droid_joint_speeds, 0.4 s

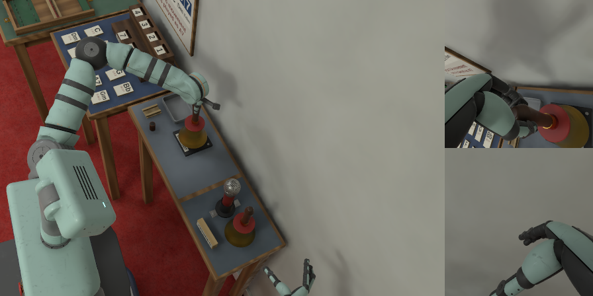R joints 43 87 -8 110 -84 39 -123, 542 -250 372, 20 93 -31, 98 -20 6, 81, tips 13 -10 103, 18 89 104, 3 90 105. L joints 125 78 -114 100 113 -97 130, 548 359 208, -7 -8 -99, -53 -84 11, 22, tips 13 -17 105, 17 -51 106, 4 -51 106. Torso joints 204. Base. Camera 167 -432 1416, 28 44 -85, 92 -36 12

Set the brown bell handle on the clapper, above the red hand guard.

[0.00, 0.00, 0.00, 0.00, 0.00, 0.00, 0.00, 0.00, 0.000, 0.000, 0.000, 0.000, 0.000, 0.000, 0.000, 0.000, 0.000, -0.49, 0.50, 0.58, 0.11, -0.18, 1.15, -2.87, 0.91, 0.000, 0.000, 0.000, 0.000, 0.000, 0.000, 0.000, 0.000, 0.000, 0.000, 0.000, 0.000, 0.000]
